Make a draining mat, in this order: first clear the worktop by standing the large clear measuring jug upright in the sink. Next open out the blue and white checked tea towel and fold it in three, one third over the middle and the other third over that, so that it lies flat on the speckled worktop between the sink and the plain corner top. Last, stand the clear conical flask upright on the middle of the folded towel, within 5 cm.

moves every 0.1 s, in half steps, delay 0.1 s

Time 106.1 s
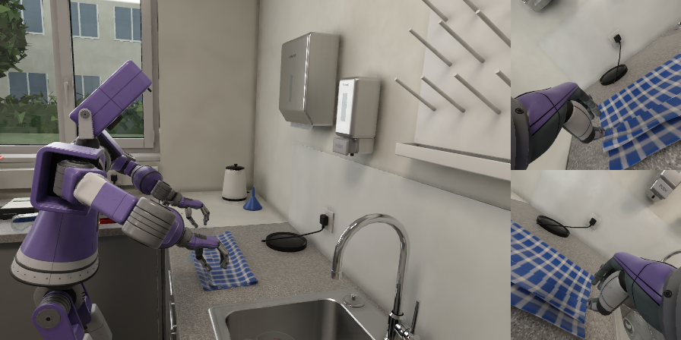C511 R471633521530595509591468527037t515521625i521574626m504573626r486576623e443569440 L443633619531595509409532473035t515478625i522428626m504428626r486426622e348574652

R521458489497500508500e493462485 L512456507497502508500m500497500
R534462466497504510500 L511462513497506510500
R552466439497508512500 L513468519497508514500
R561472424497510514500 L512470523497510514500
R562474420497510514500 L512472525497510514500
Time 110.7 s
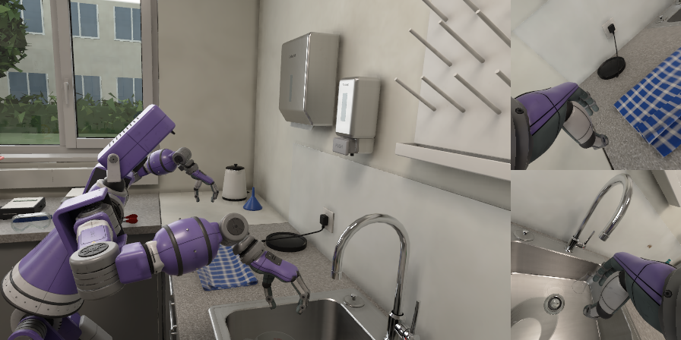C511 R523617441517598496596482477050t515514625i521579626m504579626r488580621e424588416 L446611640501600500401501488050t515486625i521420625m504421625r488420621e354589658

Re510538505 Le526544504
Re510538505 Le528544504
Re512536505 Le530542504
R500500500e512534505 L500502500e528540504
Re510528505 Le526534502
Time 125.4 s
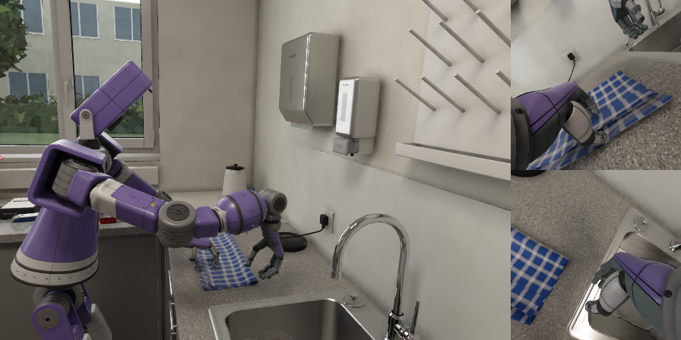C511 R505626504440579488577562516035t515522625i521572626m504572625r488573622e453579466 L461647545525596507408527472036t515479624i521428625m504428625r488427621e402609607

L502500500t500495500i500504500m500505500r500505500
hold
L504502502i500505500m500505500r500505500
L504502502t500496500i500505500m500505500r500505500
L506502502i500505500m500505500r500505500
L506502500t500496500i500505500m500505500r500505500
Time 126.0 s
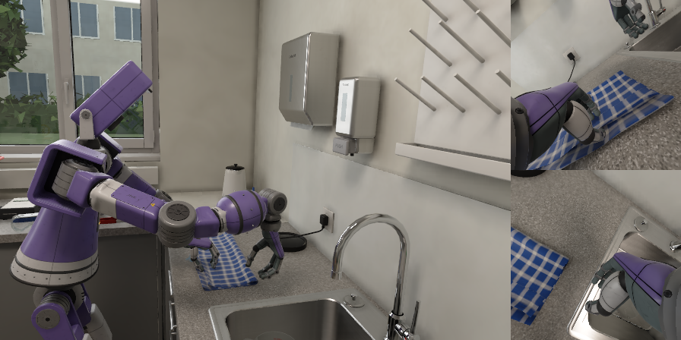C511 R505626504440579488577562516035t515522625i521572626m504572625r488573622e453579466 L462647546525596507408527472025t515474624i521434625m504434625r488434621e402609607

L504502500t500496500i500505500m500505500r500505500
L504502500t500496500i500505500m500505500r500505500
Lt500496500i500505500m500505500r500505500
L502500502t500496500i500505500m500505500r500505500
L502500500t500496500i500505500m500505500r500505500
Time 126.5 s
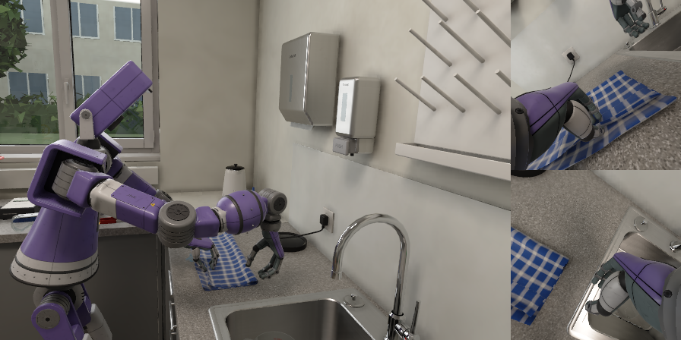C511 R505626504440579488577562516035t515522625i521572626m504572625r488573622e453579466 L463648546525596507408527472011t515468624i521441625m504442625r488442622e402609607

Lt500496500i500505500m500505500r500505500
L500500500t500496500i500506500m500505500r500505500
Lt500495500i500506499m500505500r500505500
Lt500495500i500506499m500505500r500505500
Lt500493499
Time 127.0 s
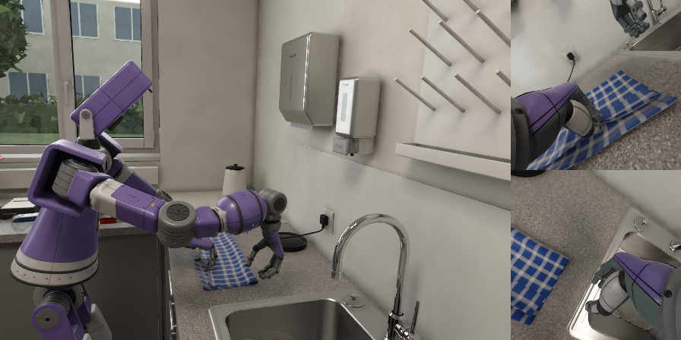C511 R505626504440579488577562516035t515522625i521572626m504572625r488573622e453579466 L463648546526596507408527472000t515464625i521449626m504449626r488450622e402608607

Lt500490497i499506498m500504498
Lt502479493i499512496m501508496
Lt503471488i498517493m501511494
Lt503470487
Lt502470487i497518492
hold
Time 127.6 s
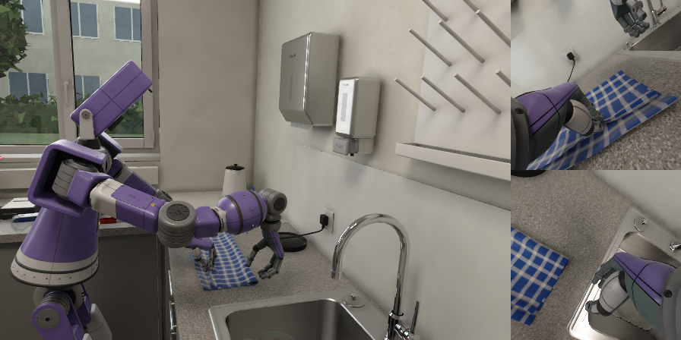C511 R505626504440579488577562516035t515522625i521572626m504572625r488573622e453579466 L463648546525596507408527472000t515463625i521450626m503451627r488453622e402608607

L502496500
L504492500
L508484503
L510476503
L514472505
L518472505
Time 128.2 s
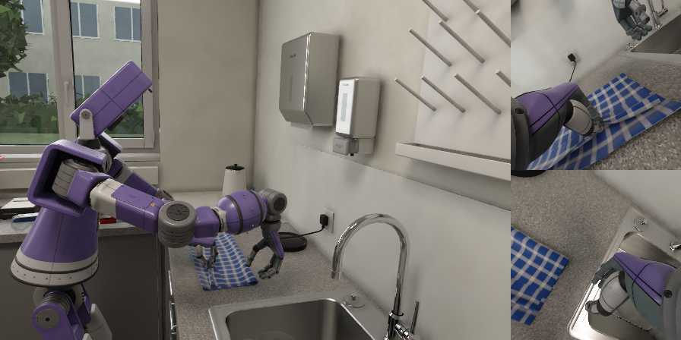C511 R505626504440579488577562516035t515522625i521572626m504572625r488573622e453579466 L465645546526596507408527472000t515463625i520450626m502451626r488453622e403607607

L526470508e518480503
L532470508e520476503
L535472508
L537470511
L537472511
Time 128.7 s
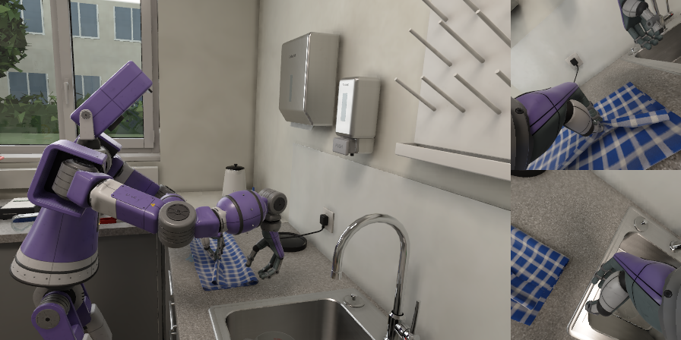C511 R505626504440579488577562516035t515522625i521572626m504572625r488573622e453579465 L471637548526596507408527472000t515463625i520450626m502451626r488453622e407603608

L537470511
L531474510
L524480508
L514490505
L508494503
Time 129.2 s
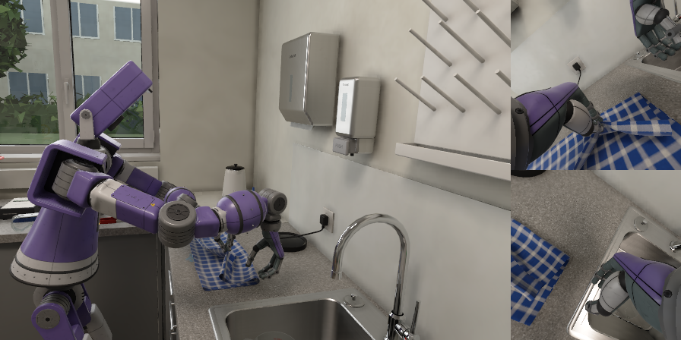C511 R505626504440579488577562516035t515522625i521572626m504572625r488573622e453579466 L480630551525596507408526472000t515463625i520450626m502451626r488453622e410599608

hold
L500500500
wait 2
R500500502
R499500512500502502500 L498500500500500496500
R498502526 L496500500503500490500
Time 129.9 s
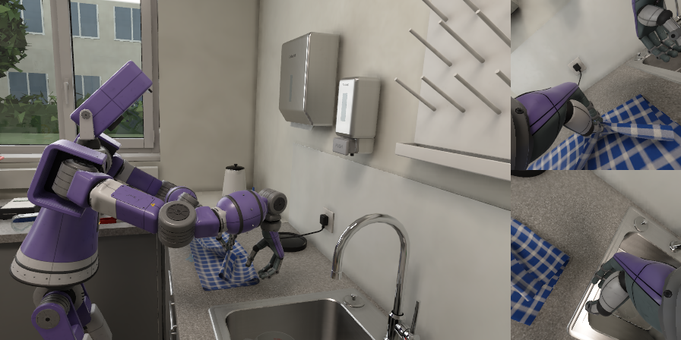C511 R505626504440579488577562516035t515522625i521572626m504572625r488573622e453579466 L481630551526596507408527472000t515463625i520450626m502451626r488453622e411598608

R497502548500504502500 L494502500505500484500
R493500568500508504500 L492504497508500478500e494508504
R492500580498510506500 L490504497508500472500e492510501
R492500586498510506500 L490504497508500470500e490512501
R492500584500508504500 L490504497508500470500
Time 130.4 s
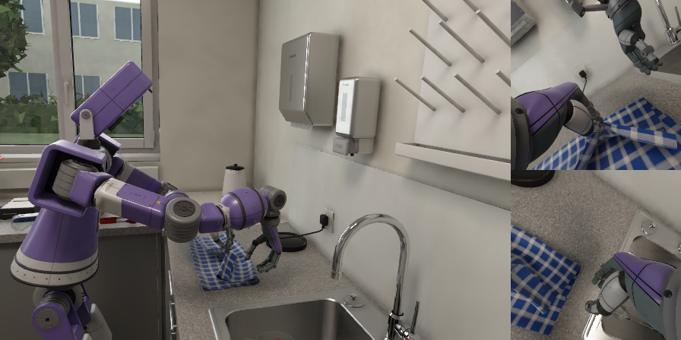C511 R504626517436576491576564511035t515522625i521572626m504572625r488573622e455579476 L480630551540591512413542474000t515463625i520450626m502451626r488453622e409600609

R490504584500508504500 L490504497508500472500
R488504579500510504500 L490504495508500472500
R485506575500510504500 L490504497508500474500
R481508571500510502500 L490506497508500476500
R477508567500510502500 L492506497506500478500e496508494
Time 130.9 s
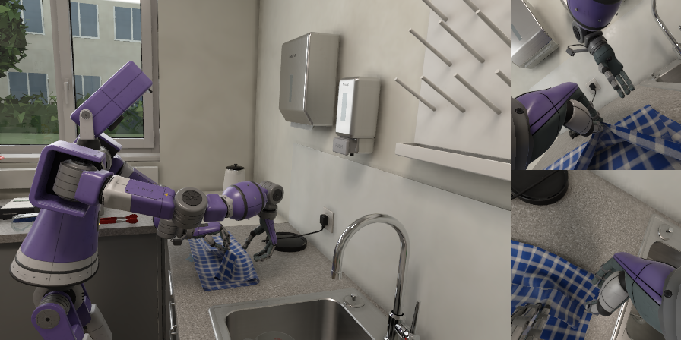C511 R501627538432574495573568505035t515522625i521572626m504572625r488573622e455576494 L478630550561577518426564478000t515463625i520450626m502452626r488453622e406604608

R475510564500510502500 L492506495506500478500
R476512562500510502500 L494504498508500478500
R476512560502510502500 L494506498508500478500
R478510555502508502500 L494504500505500480500
R483506541500506502500 L494504500503500486500
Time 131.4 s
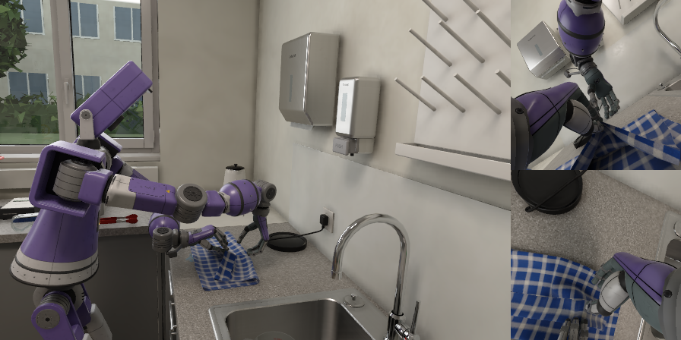C511 R494630555431572502572569498035t515522625i521572626m504572625r488573622e452577506 L476631550575562522440578482000t515463625i520450626m503452626r488453622e405607606

R490504529500504500500 L498502500503500490500
R495502516
R500502504500502500500 L500500498
R500500500
L500500500
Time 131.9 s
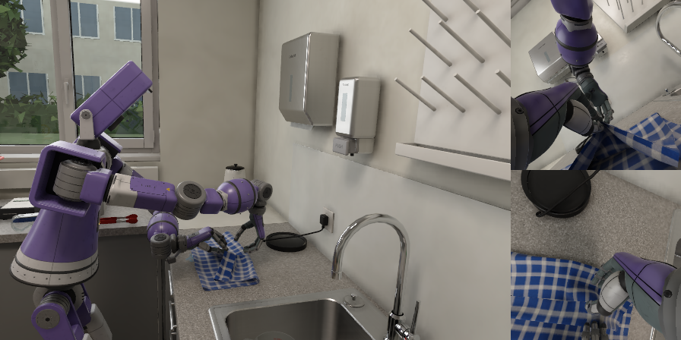C511 R492631562430572504572570496035t515522625i521572626m504572625r488573622e451576512 L476631550580556523447583484000t515463625i520450626m503453626r488453622e404608605

hold
hold
R498508498
R496518496500500502500
R492528493
R488532493500500504500
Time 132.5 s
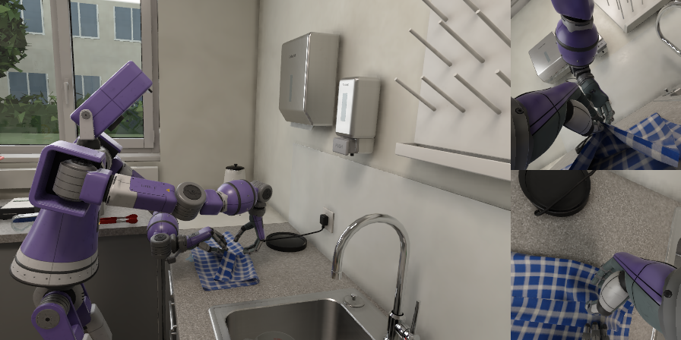C511 R491632562430571504571570495035t515522625i521572626m504572625r488573622e451577511 L476631550580556523447583484000t515463625i520450626m503453626r488453622e404608605

R482528493501500510500
R478520494501500514500
R474514496501500516500
R472510498501500514500
R472506500501500514500
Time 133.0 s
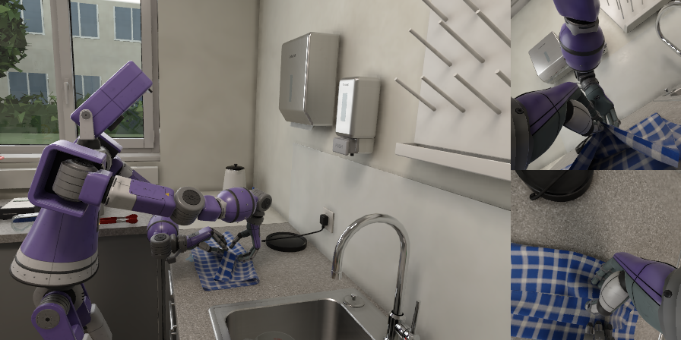C511 R486638560424565505565576496035t515522625i521572626m504572625r488573622e450581511 L476631550580556523447583484000t515463625i520450626m503453626r488453622e404608605

R474504500501500512500
R476502502501500510500
R476500502499500510500e501504492
R480498503499500508500
R486500501500500506500
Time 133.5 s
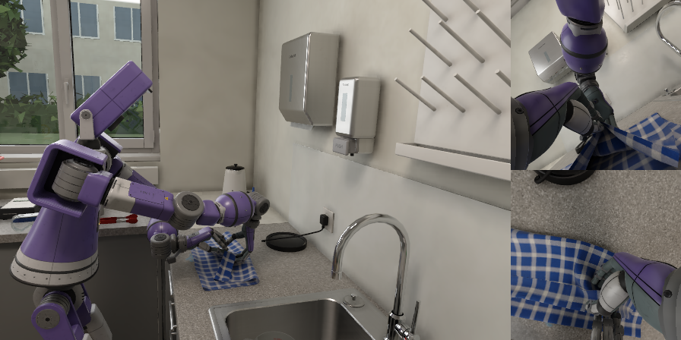C511 R479639561418557505556582496035t515522625i521572626m504572625r488573622e449584509 L476631550580556523447583484000t515463625i520450626m503453626r488453622e404608605

R492500501
hold
hold
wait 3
R498502500t500506500i500494500m500495500r500495500
hold
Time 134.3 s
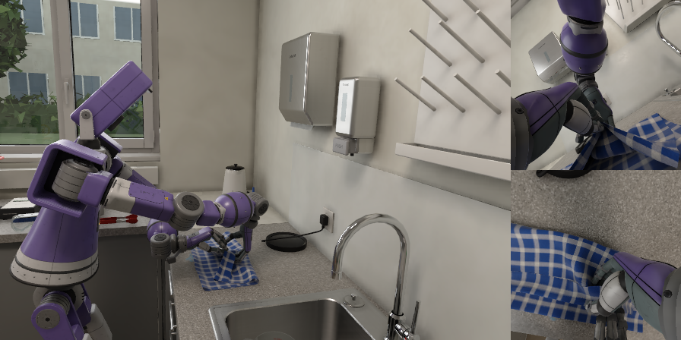C511 R477639561416554505554584496035t515522625i521572626m504572625r488573622e449584509 L476631550580556523447583484000t515463625i520450626m503453626r488453622e404608605

R496502498t500506500i500494500m500495500r500495500
Rt500505500i500494500m500495500r500495500
Rt500504500i500494500m500495500r500495500
Rt500504500i500493500m500495500r500495500
Rt500505500i500493500m500495500r500495500
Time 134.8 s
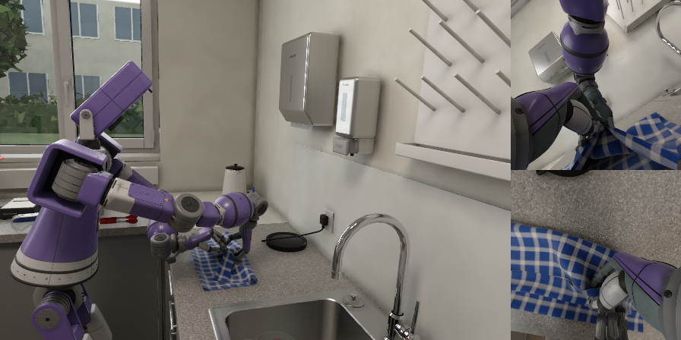C511 R477639561416554505554584496018t515530625i521563626m504564625r488564622e449585508 L476631550580556523447583484000t515463625i520450626m503453626r488453622e404608605

Rt500505500i500493500m500495500r500495500
Rt500505500i500493500m500494500r500495500
Rt500505500i500493499m500494500r500495500
Rt500505500i500492498m500494500r500495500
Rt500506499m500494499r500495500
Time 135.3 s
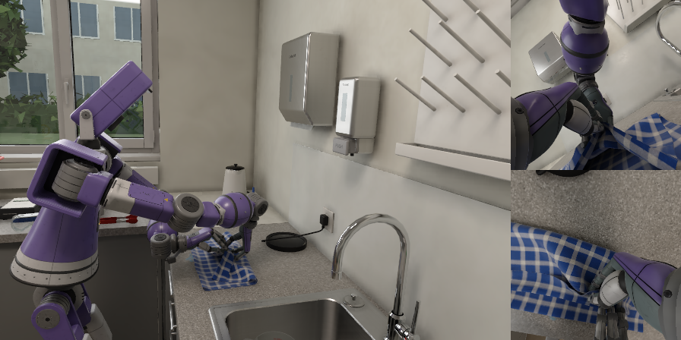C511 R477639561416554505554584496003t515536625i521553626m504556626r488557622e449585508 L476631550580556523447583484000t515463625i520450626m503453626r488453622e404608605

Rt500508499m500493499r500495500
Rt500505499i499496499m501497499r500494500
Rt501517494i498490496m501495497r500495500
Rt503529488i497483493m501492495
Rt505537482i497479490m501490494
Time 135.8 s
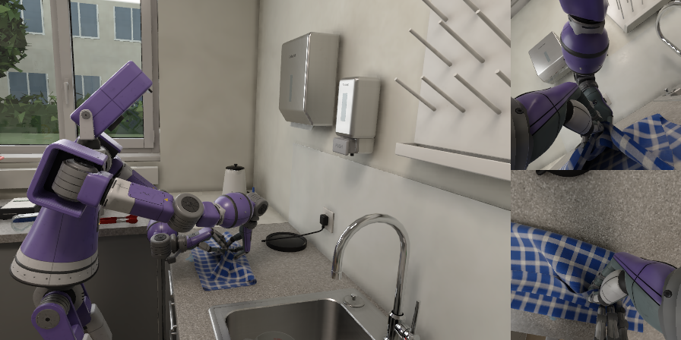C511 R477639561416554505554584496000t514536626i521551626m504552626r488550623e449585508 L476631550580556523447583484000t515463625i520449626m503453626r488453622e404608605

Rr500498499
Rt505534484i494483492
Ri495481491
hold
hold
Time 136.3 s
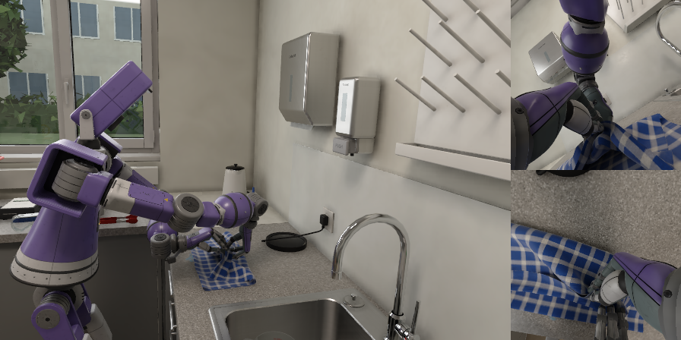C511 R477639561416554505554584496000t513539625i522549625m505552625r487548622e449585508 L476631550580556523447583484000t515463625i520449626m503453626r488453622e404608605

Rm500489495
hold
Lt503472488i499516493m502506496r500498500
Lt502486494i500504497m501497498r499491501
Lt500504498i500488501m501485500r500486501
Lt499512500i499483501m501486500r500485500
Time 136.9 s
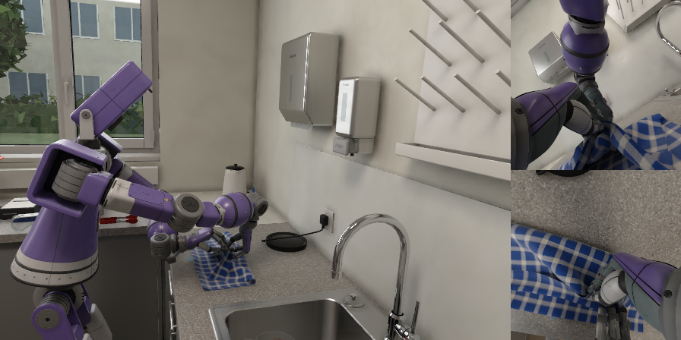C511 R477639561416554505554584496000t512539625i522549625m503552626r487548622e449585508 L476631550580556523447583484000t516461624i522448626m503450625r487448622e404608605

Lt500515500i499484499m501484500r501491499
Lt499510501i500493499m500491500r500492499
Lt500503500m500496500
hold
hold
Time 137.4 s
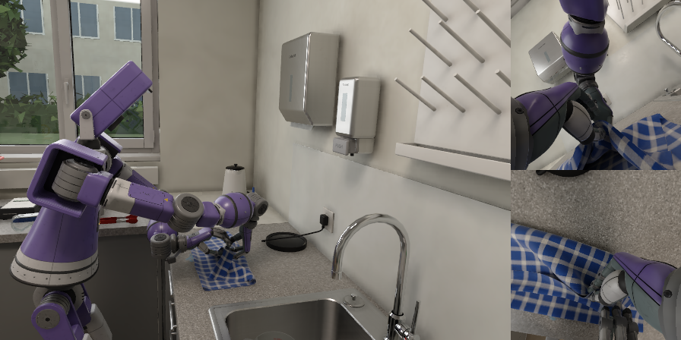C511 R477639561416554505554584496000t512539625i522549625m503552626r487547622e449585508 L476631550580556523447583484027t515474624i521432625m504432625r487432621e404608605

hold
L498500500
hold
L490496497500498502500
L480490495497498508500e502496502
L470484494495500512500
R498500500 L464480498495500514500
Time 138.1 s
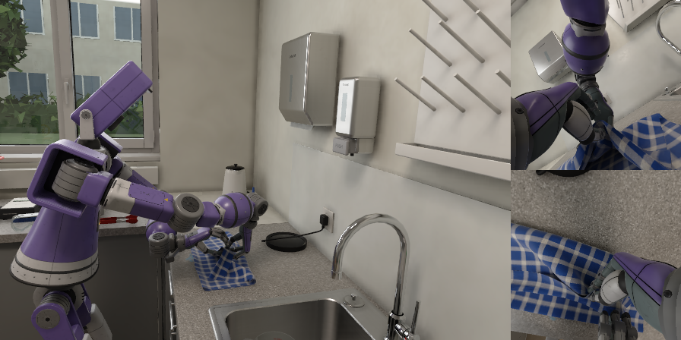C511 R477639561416554505554584496000t512539625i522549625m503552626r487547622e449585508 L474631549578558523445582483026t515474624i521432625m504433625r487432621e404608605

L463480513495500520500
L465480544494500526500e484482553
L467478572492500530500e475468578
L468478588490500533500e462460590
R500496502500498498500 L470478592490500533500e454452591
